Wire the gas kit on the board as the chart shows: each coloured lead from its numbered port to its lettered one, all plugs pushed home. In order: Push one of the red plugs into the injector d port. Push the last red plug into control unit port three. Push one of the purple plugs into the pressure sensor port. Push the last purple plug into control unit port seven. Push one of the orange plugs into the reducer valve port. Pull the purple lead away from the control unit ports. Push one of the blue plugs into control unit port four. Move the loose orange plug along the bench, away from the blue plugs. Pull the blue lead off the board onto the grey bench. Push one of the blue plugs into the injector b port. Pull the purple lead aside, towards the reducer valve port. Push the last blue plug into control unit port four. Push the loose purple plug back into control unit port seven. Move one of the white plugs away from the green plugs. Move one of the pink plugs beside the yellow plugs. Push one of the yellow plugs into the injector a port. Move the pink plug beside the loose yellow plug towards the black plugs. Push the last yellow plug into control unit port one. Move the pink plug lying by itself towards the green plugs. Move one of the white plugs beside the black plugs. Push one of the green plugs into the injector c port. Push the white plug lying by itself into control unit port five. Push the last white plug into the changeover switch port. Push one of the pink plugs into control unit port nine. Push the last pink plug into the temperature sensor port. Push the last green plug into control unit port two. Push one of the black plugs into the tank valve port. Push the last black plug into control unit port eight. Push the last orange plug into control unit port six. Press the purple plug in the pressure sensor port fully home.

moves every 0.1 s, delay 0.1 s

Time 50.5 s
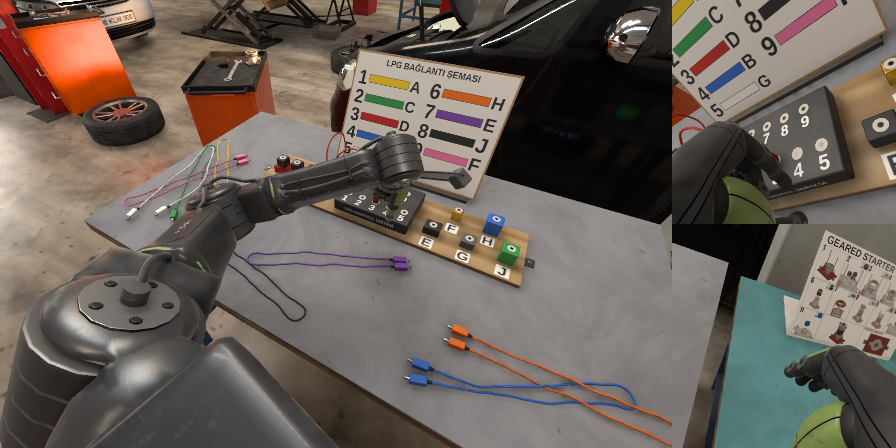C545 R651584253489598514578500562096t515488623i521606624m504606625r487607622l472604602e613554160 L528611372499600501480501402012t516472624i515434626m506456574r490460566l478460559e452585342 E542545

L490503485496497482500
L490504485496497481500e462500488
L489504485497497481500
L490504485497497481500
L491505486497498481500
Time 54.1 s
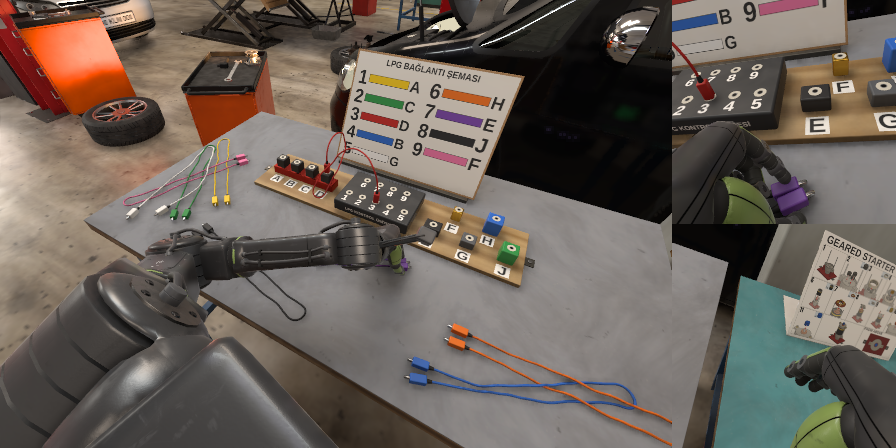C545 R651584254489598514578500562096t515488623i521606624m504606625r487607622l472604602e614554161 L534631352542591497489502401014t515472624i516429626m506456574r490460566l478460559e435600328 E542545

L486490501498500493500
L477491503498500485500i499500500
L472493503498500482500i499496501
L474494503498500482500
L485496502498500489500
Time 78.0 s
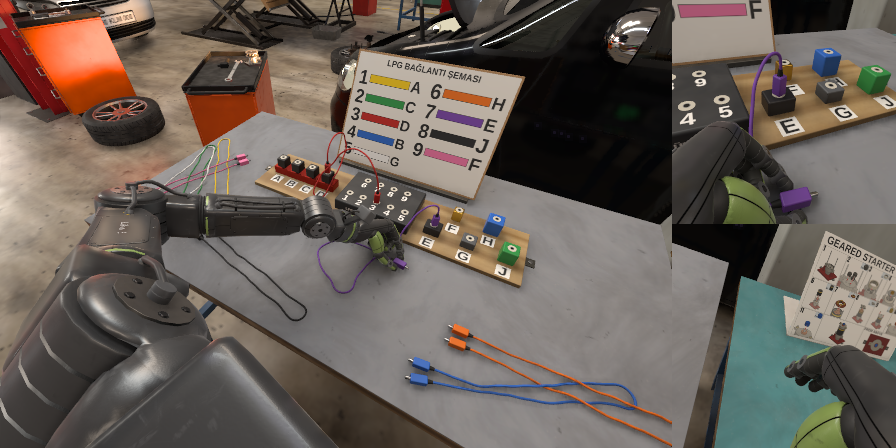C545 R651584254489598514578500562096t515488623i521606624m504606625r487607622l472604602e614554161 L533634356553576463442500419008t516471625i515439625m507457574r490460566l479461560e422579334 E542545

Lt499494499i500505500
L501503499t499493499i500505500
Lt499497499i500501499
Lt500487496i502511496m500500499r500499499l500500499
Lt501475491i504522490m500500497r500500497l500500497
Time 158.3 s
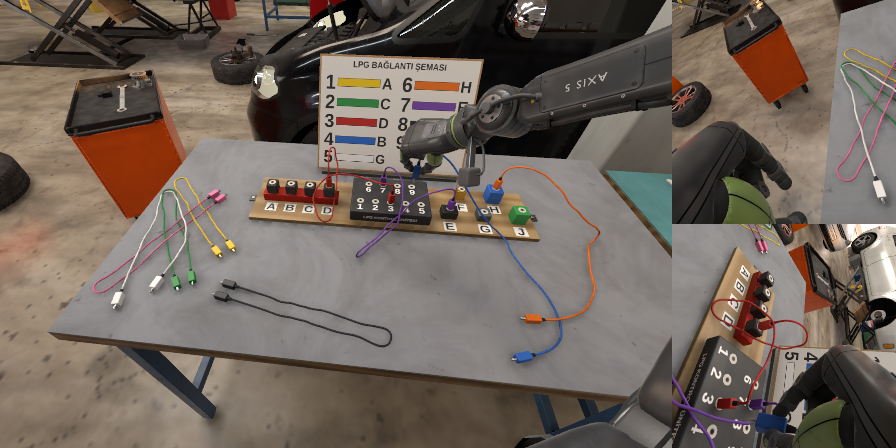C545 R542593385514588546407496537002t515534624i516557625m506545563r490543556l478542551e590507303 L371584315515599507545500411012t515472624i515435625m506456574r490460566l479461560e368569220 E484545

R504507512513486498500t502519493i503481492
R504508512513486498500t502521492i502478491
R504511511513486499500t503524490i505476489
R504514509512487499500t503527489i505473487
R504514505509490500500t504530487i506471485
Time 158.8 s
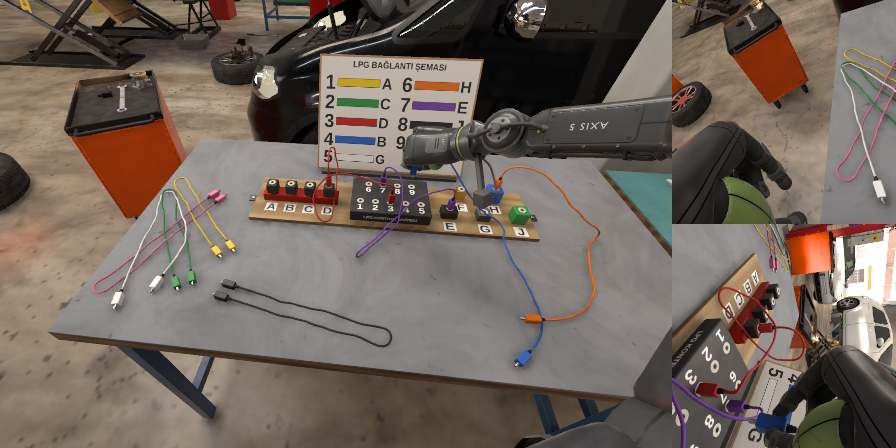C545 R543598392502574567401494510002t515534624i516557626m506545563r490543556l478542551e604528304 L371584315515599507545500411012t515472624i515435625m506456574r490460566l479461560e368569220 E484545

R502511501507493501500
R501510498505495501500
R499510498504496500500t503523491i504477490
R499510499504495500500t502514495i503485494m500500499
R500512499504496500500t502513496i502486495
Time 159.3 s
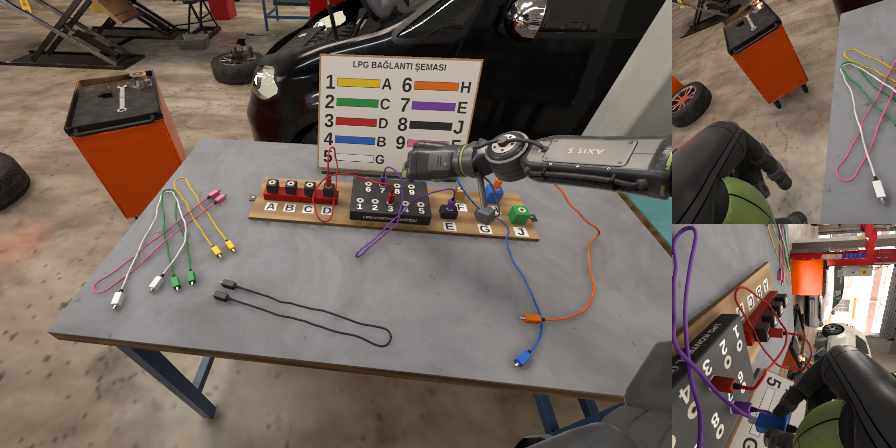C545 R543604394494566574400493498002t515535624i517557626m506545563r490543556l478542551e609541303 L371584315515599507545500411012t515472624i515435625m506456574r490460566l479461560e368569220 E484545

R500514499503497500500e491494508
R500517499e488494511
R499517499502499500500e487494511
R499516498e487495511
R500511499e489496509
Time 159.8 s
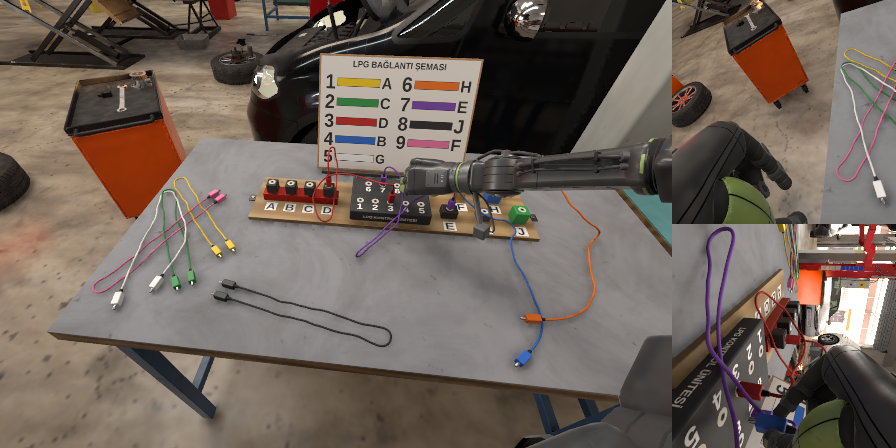C545 R542613393490564577400493493003t515534624i516557626m507545562r490543556l478542551e604539307 L371584315515599507545500411012t515472624i515435625m506456574r490460566l479461560e368569220 E484545

R501505500e493498506
Rt501515495i503485494m500500501e497498502
hold
hold
R500499499
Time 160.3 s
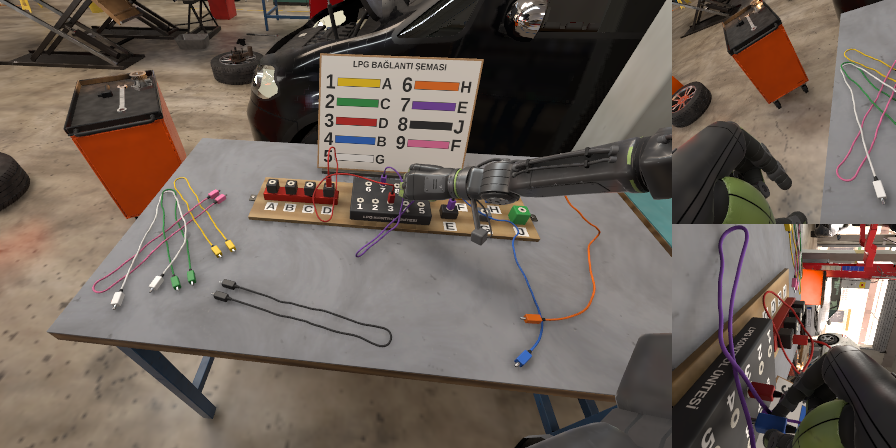C545 R542616393491563577400493493002t515534624i517557626m507545563r490543556l478542551e601537310 L371584315515599507545500411012t515472624i515435625m506456574r490460566l479461560e368569220 E484545

hold
R500502498e498501502
R501506498e494499505
R501507498501500500500e492498506
R501505499e493498505
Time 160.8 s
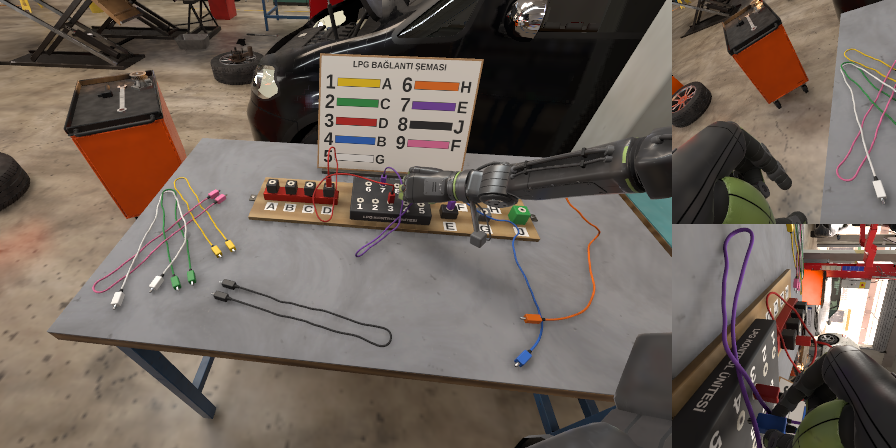C545 R542618393490563577400493493002t515534624i517557626m507545563r490543556l478542551e600537311 L371584315515599507545500411012t515472624i515435625m506456574r490460566l479461560e368569220 E484545

R501503499e495499504
R500502499e494497504
R501503499e494498504
hold
Rt502518494i502482493
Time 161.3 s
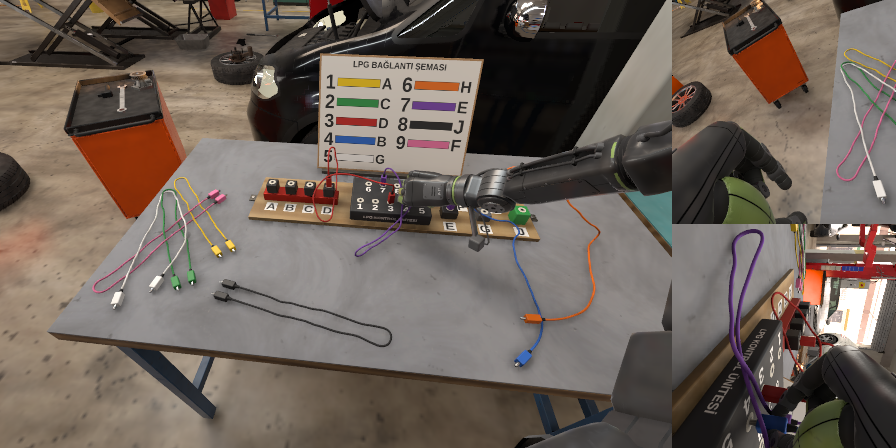C545 R543619393490563577400493493002t514534624i517557626m507545563r490543556l478542551e597536313 L371584315515599507545500411012t515472624i515435625m506456574r490460566l479461560e368569220 E484545

Rt503521492i503479491
Rt504524491i504476490
Rt503521492i504479491
R501501500t504525490i505475488
R502502500t504528488i505472486e496500503
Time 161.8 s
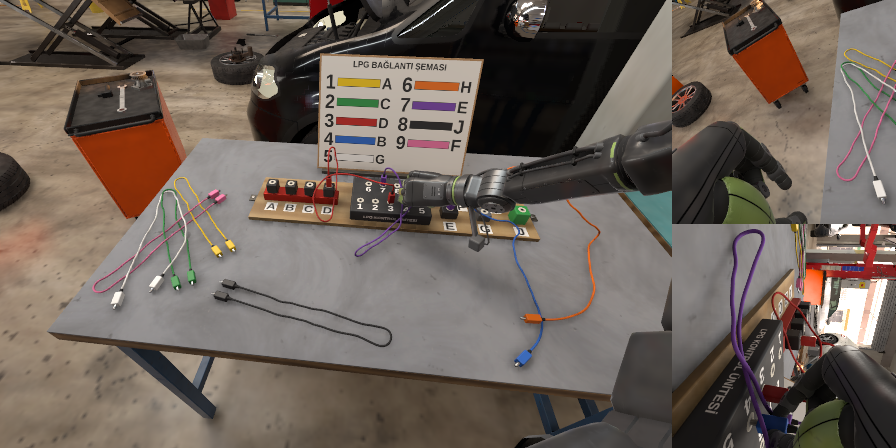C545 R543620393490563577400493493002t514534624i516557626m507545563r490543556l478542551e597536313 L371584315515599507545500411012t515472624i515435625m506456574r490460566l479461560e368569220 E484545

R503504500t505531486i506470484e493497504
R503505500e494499504
R504505500e496500503
Ri506469484e497500502
hold
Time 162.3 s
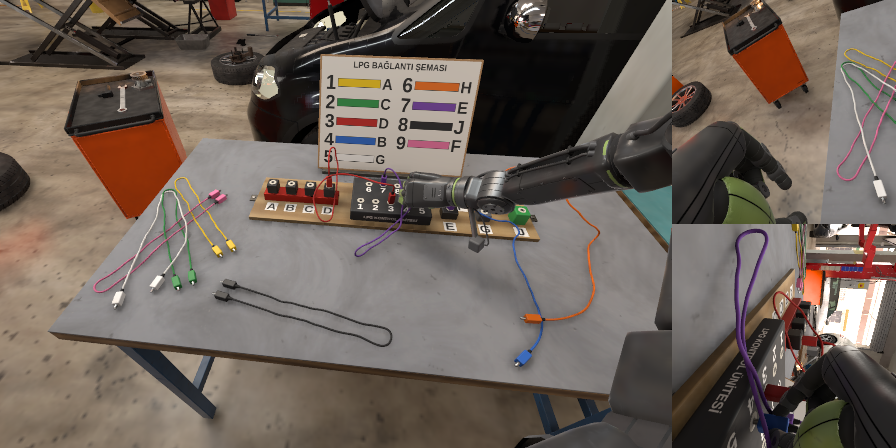C545 R543621394490562578401493493001t513535624i516557626m507545563r490543556l478542551e595535314 L371584315515599508545500411012t515472624i515435625m506456574r490460566l479461560e368569220 E484545

hold
hold
R504504499
R504505499e497500502
R505506499e495499503
R505507499e496501503
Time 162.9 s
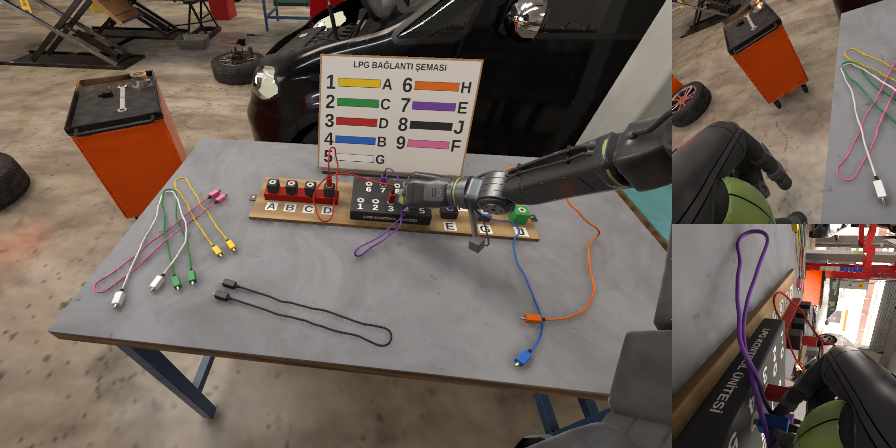C545 R543621394490562578401493493001t513535624i516557626m507545563r490543556l478542551e595535315 L371584315515599507545500411012t515472624i515435625m506456574r490460566l479461560e368569221 E484545

Re497501502
hold
hold
hold
R505508500e495500503
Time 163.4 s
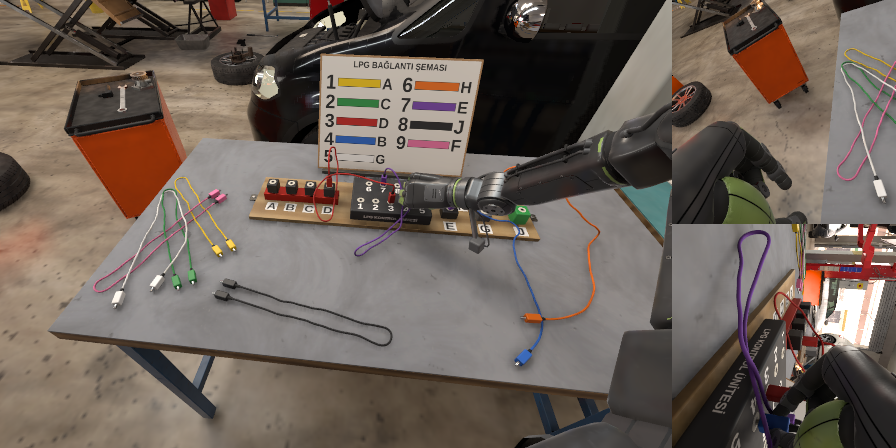C545 R543621394490562578401492493001t513536624i516558626m507545563r490543556l478542551e594534316 L371584315515599508545500411012t515472624i515435625m506456574r490460566l479461560e368569221 E484545

R505509500e491500506
R505510500e489500507
R505509500e488499507
Re492500505
R505508500
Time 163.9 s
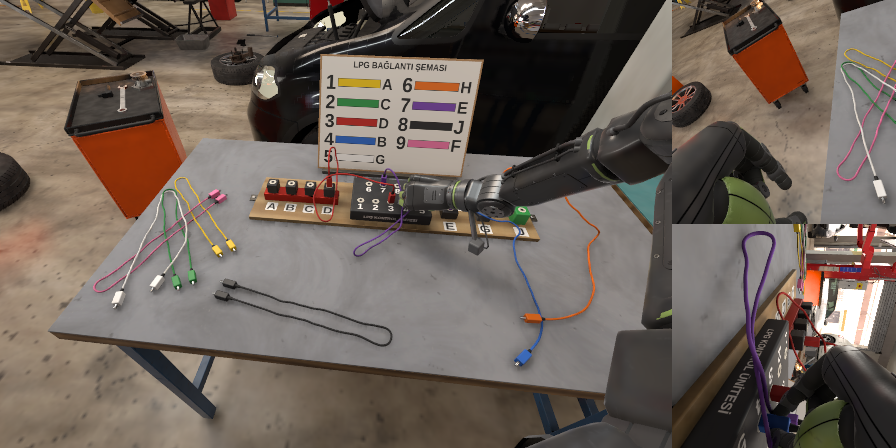C545 R543622394489562578401492493001t513536624i516558626m507545563r490543556l478542551e590533318 L372584315515599508545500411012t515472624i515435625m506456574r490460566l479461560e369569221 E484545

hold
hold
R503504500
R500501499
R500499499
R501498499
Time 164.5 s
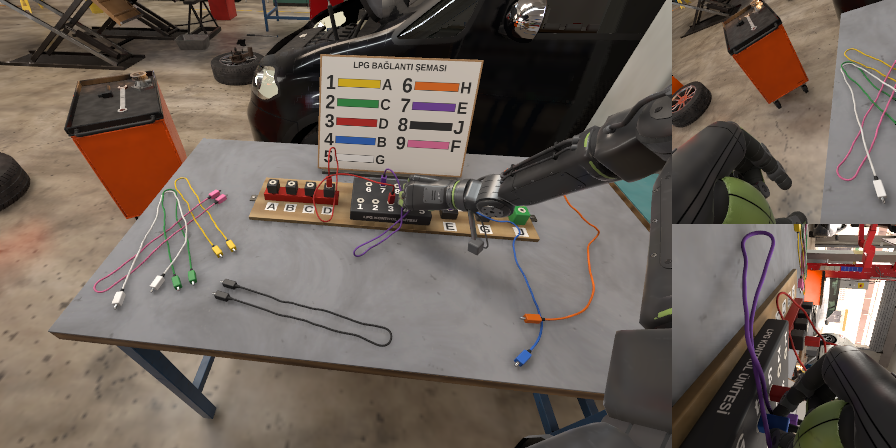C545 R543622394490562578400493493001t513535624i516557626m507545563r490543556l478542551e589532318 L372584315515599507545500411012t515472624i515435625m506456574r490460566l479461560e368569221 E484545

hold
hold
Rt504527488i505472486m500500501r500500501l500500501
R500499500t503514495i503485494m500500502r500498503
Rt502499500i500502499m500500506r500497508l501498505
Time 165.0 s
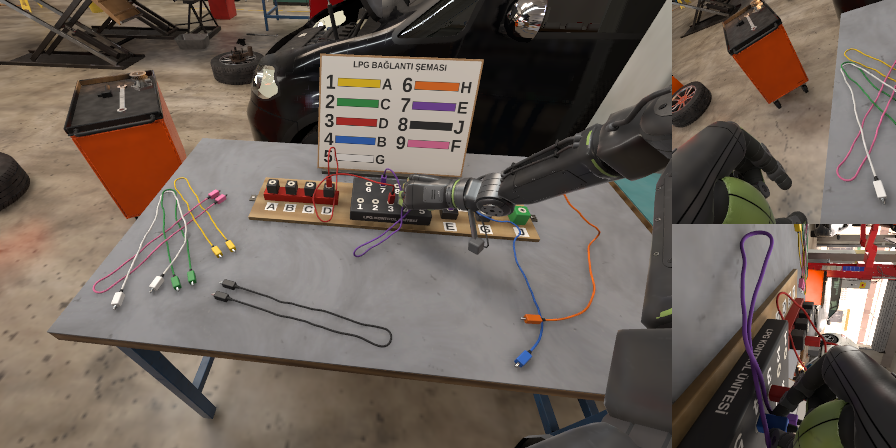C545 R543622393490563577400493493001t514535624i516557626m507545563r490543556l478542551e589531317 L371584315515599507545500411012t515472624i515435625m506456574r490460566l479461560e368569220 E484545

Rt500493501i498508500m500499506r500498505l501497507
Rt500493501i498509500m500499505l501498506
Rt500493500i498508500m500500503r500500502l500499504
Rt500497500i499503500m500500502
Rt501500500i500499500m500500502r500500502
